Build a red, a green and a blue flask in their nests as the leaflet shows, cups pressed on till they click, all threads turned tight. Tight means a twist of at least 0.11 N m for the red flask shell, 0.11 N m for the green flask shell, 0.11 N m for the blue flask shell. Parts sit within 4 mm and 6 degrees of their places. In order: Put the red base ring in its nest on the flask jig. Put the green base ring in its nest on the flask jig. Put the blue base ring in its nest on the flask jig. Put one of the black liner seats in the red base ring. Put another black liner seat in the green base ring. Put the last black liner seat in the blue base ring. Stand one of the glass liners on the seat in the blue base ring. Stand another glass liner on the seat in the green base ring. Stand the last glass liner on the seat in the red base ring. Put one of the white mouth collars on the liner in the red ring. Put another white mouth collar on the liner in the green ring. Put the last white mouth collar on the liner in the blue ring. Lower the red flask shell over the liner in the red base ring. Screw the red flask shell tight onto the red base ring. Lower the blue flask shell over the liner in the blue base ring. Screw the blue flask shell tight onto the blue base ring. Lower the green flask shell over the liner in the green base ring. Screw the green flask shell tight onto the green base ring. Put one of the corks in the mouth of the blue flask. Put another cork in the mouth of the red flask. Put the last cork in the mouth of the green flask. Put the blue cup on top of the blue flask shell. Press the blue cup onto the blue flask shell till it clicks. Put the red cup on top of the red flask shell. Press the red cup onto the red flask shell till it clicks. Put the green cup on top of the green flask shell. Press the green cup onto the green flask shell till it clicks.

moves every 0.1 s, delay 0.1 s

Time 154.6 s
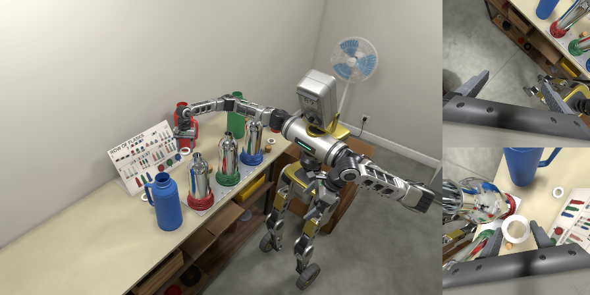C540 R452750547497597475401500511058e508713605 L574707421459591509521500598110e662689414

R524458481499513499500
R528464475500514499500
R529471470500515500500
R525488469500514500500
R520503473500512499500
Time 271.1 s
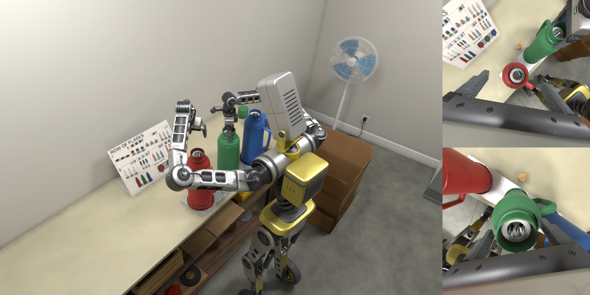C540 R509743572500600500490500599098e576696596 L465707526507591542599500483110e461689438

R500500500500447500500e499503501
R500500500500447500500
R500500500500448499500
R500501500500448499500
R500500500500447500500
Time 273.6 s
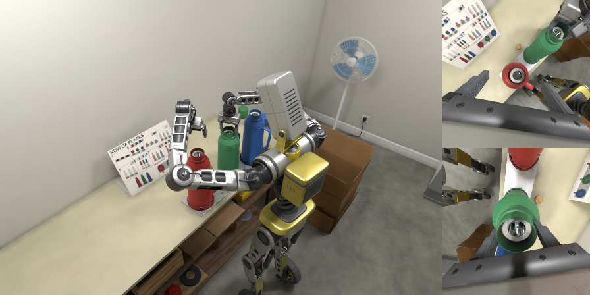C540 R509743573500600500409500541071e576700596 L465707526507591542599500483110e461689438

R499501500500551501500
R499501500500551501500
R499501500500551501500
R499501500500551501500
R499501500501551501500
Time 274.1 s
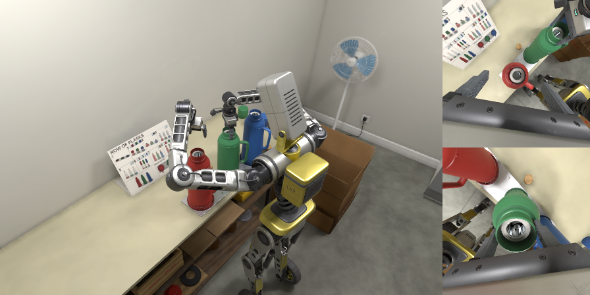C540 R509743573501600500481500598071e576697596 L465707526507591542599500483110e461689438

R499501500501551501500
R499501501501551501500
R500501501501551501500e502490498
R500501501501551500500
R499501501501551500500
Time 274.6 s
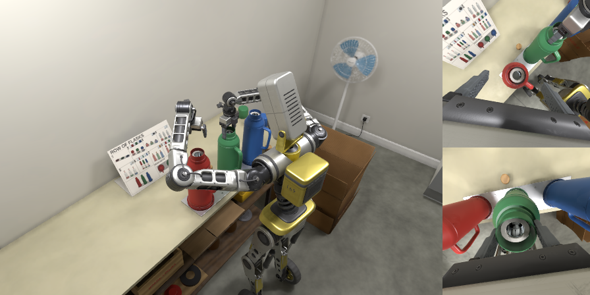C540 R509743573500600500570500572071e577694595 L465707526507591542599500483110e461689438

R500501501501551500500
R500501501501551500500
R500501501501551500500
R500501501500551500500
R500501501500551500500
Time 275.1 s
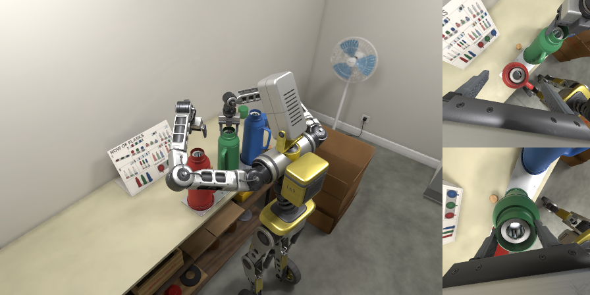C540 R509743573500600500599500484071e578690594 L465707526507591542599500483110e461689438

R500501500500548500500
R500501500500540500500
R500501500500527500500
R500501500500513500500
R500501501500504500519
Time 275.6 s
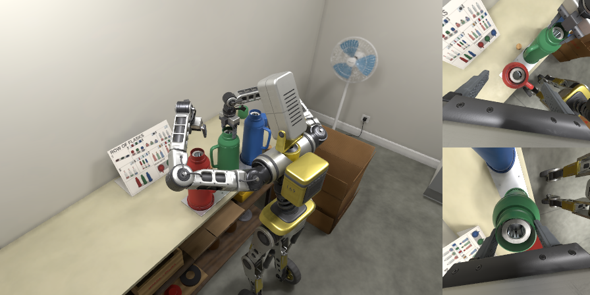C540 R509743573500600500565500424071e578686593 L465707526507591542599500483110e461689438

hold
hold
R500500500500499500500
R500499499500491500500
R500500499500478500500
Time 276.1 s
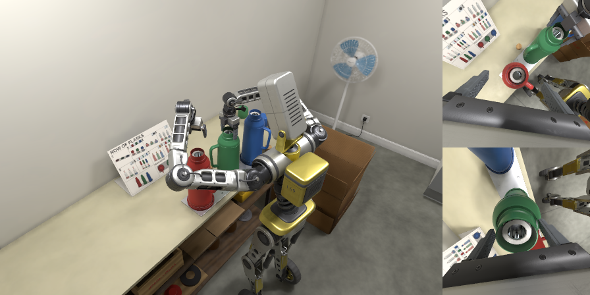C540 R509744573500600500565500424090e579686593 L465707526507591542599500483110e461689438

R500500500500465500500e499503501
R500500500500455500500
R500500500500449500500
R500500500500448500500
R500500500500448500500
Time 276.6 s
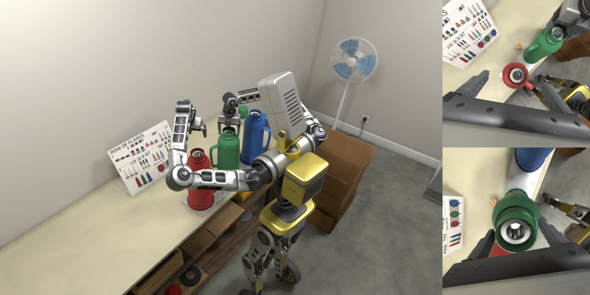C540 R509744573500600500599500489090e578689594 L465707526507591542599500483110e461689438

R500500500501447500500
R500500500500447500500
R500500500500448500500
R500500501500448500500
R500501500500447500500
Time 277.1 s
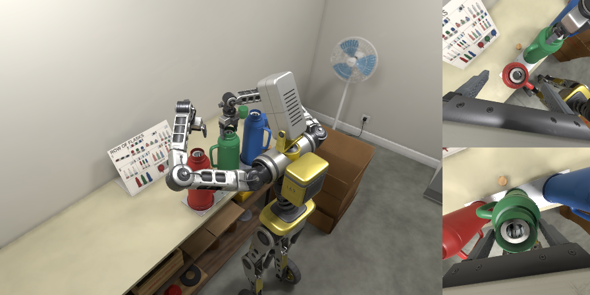C540 R509744573500600500564500577090e577693595 L465707526507591542599500483110e461689438

R500500500500448500500
R500500500500448500500
R500500500500447500500
R500500500500447500500e498503500
R500500500500448500500
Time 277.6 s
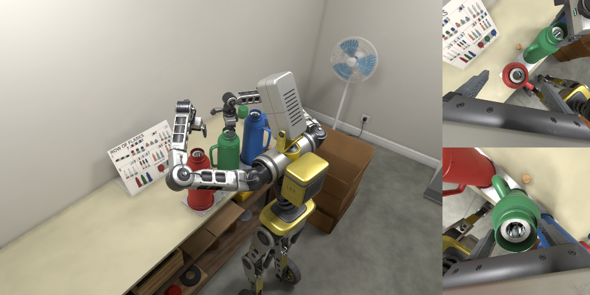C540 R509744573500600500472500596090e577698596 L465707526507591542599500483110e461689438

R500500500500448500500
R500500500500447500500
R500500500500447500500
R500500500500448500500
R500501500500448500500
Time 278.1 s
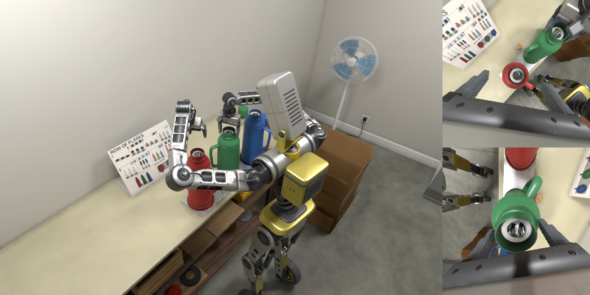C540 R509744573500600500405500530090e576700597 L465707526507591542599500483110e461689438

R500501500500447500500
R500500500500447500500
R500500500500448500500
R500500500500448500500
R500500500500452500500
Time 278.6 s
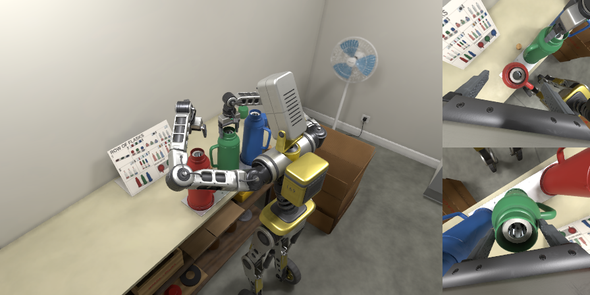C540 R509744573500600500422500438090e576703597 L465707526507591542599500483110e461689438

R500500500501459500500
R500500500501471500500
R500500499500486500500
hold
hold
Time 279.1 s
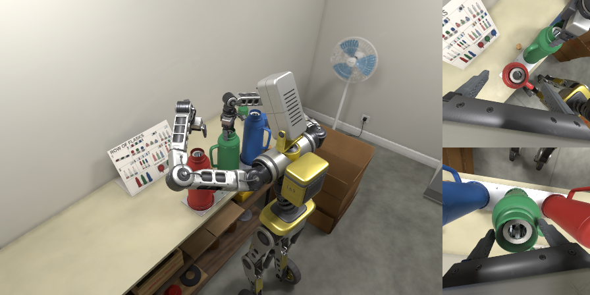C540 R509744573500600500465500406090e575704597 L465707526507591542599500483110e461689438

R500499500
R499499500500501499460
R499499500500500499460
R500500500500500500460
R500500500500500500490
R500500499500503500490
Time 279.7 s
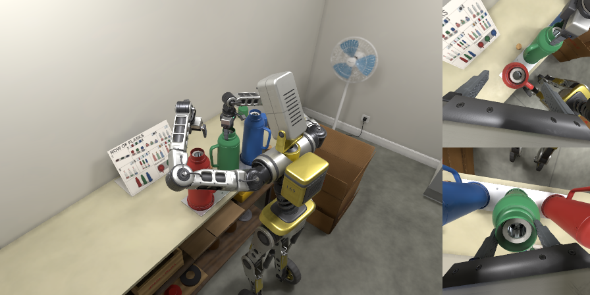C540 R509743573500600500465500406072e575704597 L465707526507591542599500483110e461689438

R500500499500514500490e501497500
R500501500500528500490
R500501500500541500500
R500501500500549500500
R500501499500551500500
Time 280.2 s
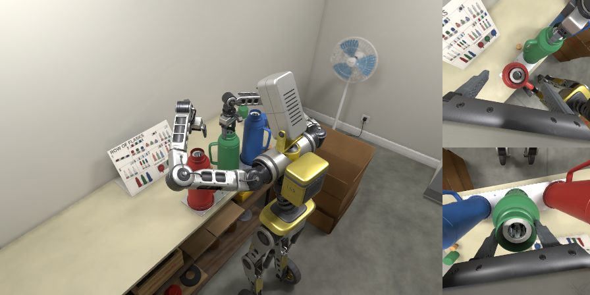C540 R509744573500600500432500427071e575703597 L465707526507591542599500483110e461689438

R500501499500552500500
R500501499500552500500
R500501500500552500500e501492499
R500501500500552500500
R500501500500552500500
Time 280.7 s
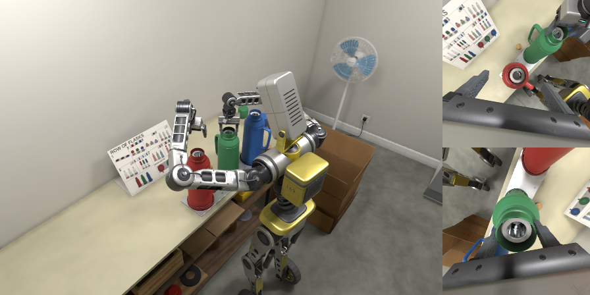C540 R509744573500600500401500515071e576701597 L465707526507591542599500483110e461689438

R500501500501552500500
R499502500501552500500
R499502500500552500500
R499502500500552500500
R499502500500552500500
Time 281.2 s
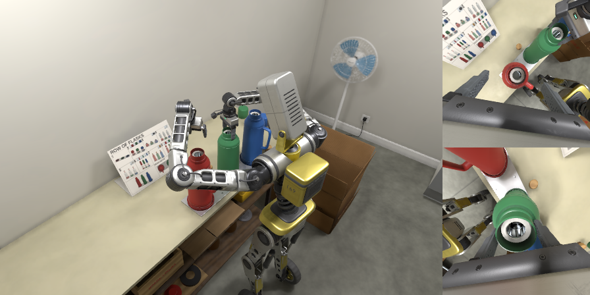C540 R509744573500600500457500590071e577698596 L465707526507591542599500483110e461689438

R499502500500553500500
R500502500500553500500
R500502500500552500500
R499502500500552500500e501490497
R499501500500552499500
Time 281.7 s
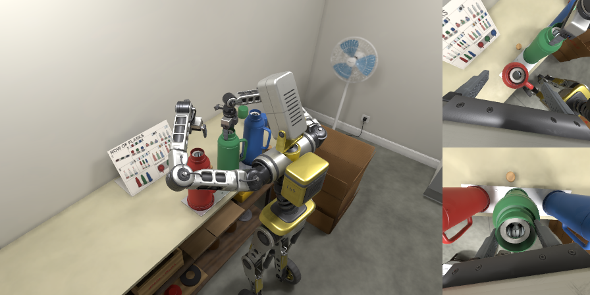C540 R509744572500600500552500586071e577695596 L465707526507591542599500483110e461689438

R499501500500552500500
R500502500500552500500
R500501501500552500500
R499501501500552500500
R499501501500552500500
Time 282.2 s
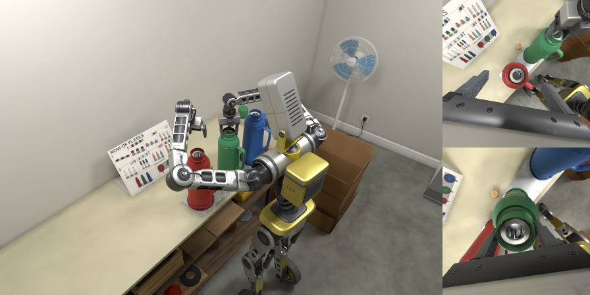C540 R509744572500600500600500505071e578690594 L465707526507591542599500483110e461689438

R499501501500551500500
R500501500500545500500
R500501500500536500500
R500501500500521500500
R500501500500508500519
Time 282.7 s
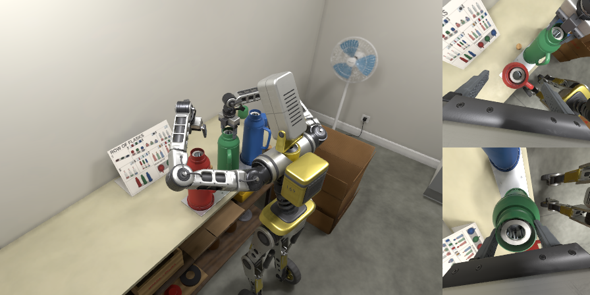C540 R509745573500600500569500428071e578687593 L465707526507591542599500483110e461689438

hold
hold
hold
R500500500500498500500
R500500500500486500500
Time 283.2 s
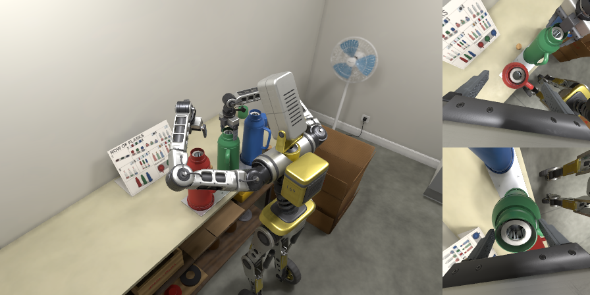C540 R509745573500600500564500423090e578687593 L465707526507591542599500483110e461689438

R500500500500471500500
R500500500500459500500
R500500500500451500500
R500500500500448500500
R500500500500448500500
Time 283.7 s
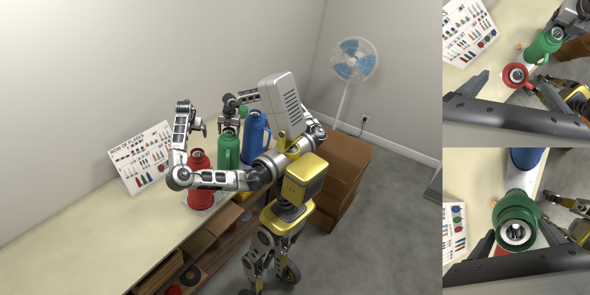C540 R509745572500600500598500480090e578690594 L465707526507591542599500483110e461689438

R500500500500448500500
R500500500500447500500
R500500500500447500500
R500500500500448500500e499504501
R500500500500448500500
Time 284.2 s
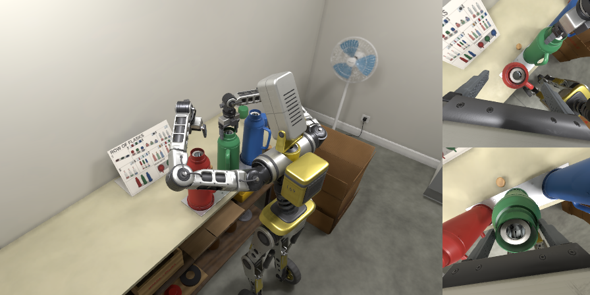C540 R509745572500600500571500570090e577694595 L465707526507591542599500483110e461689438

R500500500500448500500
R500501500500447500500
R500500500500447500500
R500500500500448500500
R500500500500448500500
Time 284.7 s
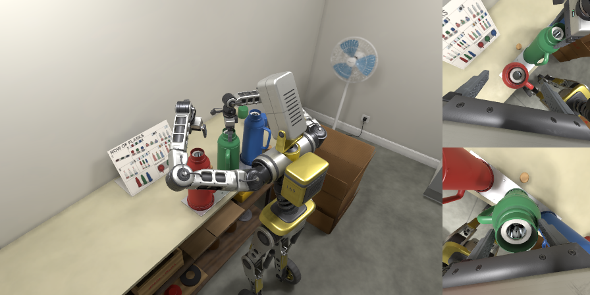C540 R509745572500600500481500598090e577697596 L465707526507591542599500483110e461689438

R500500500500447500500
R500500500500447500500
R500501500500448500500
R500500500500448500500
R500500500500447500500
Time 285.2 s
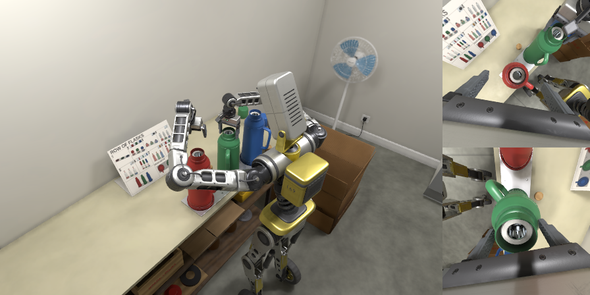C540 R509745573500600500408500539090e576701597 L465707526507591542599500483110e461689438

R500500500500447499500
R500500500500448499500e500501500
R500500500500448500500
R500500500500447500500
R500500500500449500500
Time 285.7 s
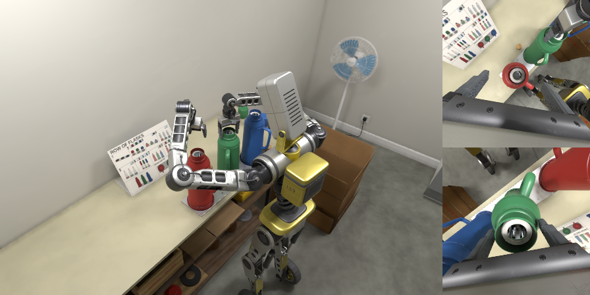C540 R509745573500600500416500445090e576702597 L465707526507591542599500483110e461689438

R500500500500455500500
R500500500500464500500
R500500500500479500500
hold
hold
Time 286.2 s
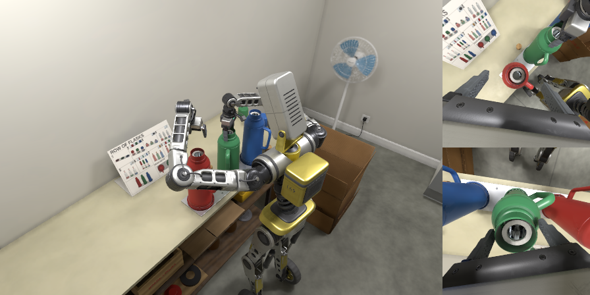C540 R509745573500600500465500406090e575704597 L465707526507591542599500483110e461689438

hold
R500500500500500500460
R500500500500500500460
R500500500500500500460
R500500500500500500490
R500500500500508500490
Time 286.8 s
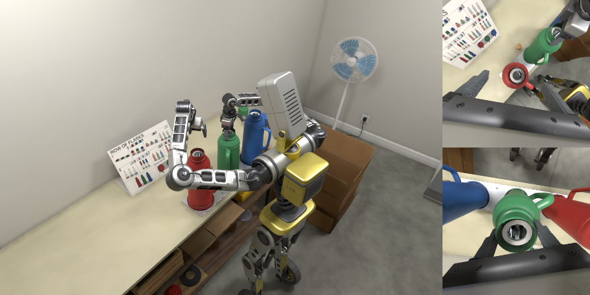C540 R509745573500600500465500406072e575704597 L465707526507591542599500483110e461689438

R500500500500522500490
R500500500500536500490
R500500501500546500500
R500500501500551500500
R500500500500553500500
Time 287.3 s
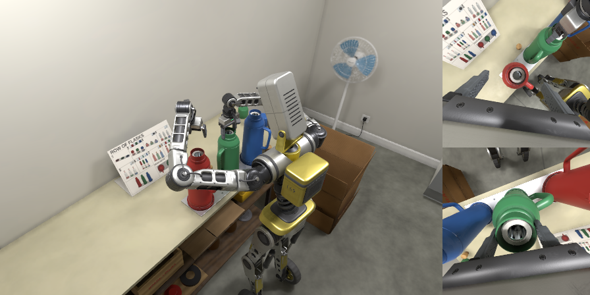C540 R509745573500600500420500440071e575704597 L465707526507591542599500483110e461689438

R500500500500553500500
R500500500500553500500e501492499
R500500500500553500500
R500500500500554500500
R500500500500554500500
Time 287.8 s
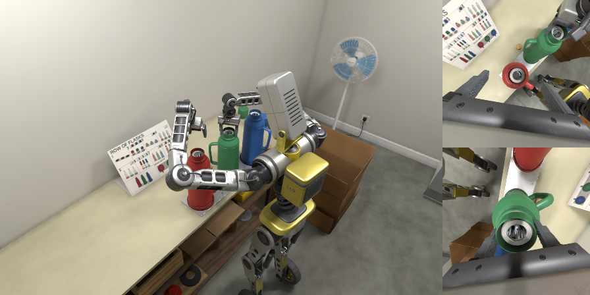C540 R509745573500600500406500533071e576701597 L465707526507591542599500483110e461689438

R500500500500553500500
R500500500500553500500
R500500500500553500500
R500500500500553500500
R500500500500553500500
